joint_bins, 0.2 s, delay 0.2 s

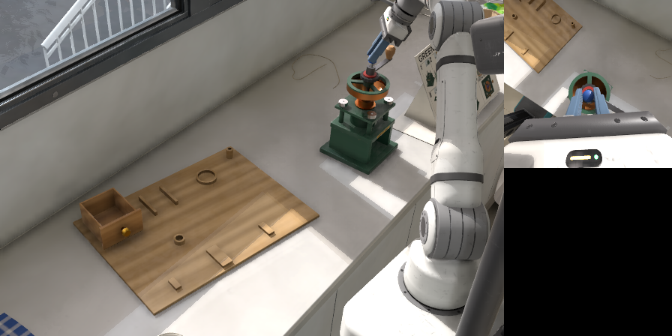R joints 49 41 67 27 74 82, 560 -435 325, 33 29 -90, 65 -76 -1, 21. Torso joints 536. Base. Camera -281 953 1233, 52 -57 -64, -73 -69 2

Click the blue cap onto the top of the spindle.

128 129 130 128 126 127 1 128 128 128 128
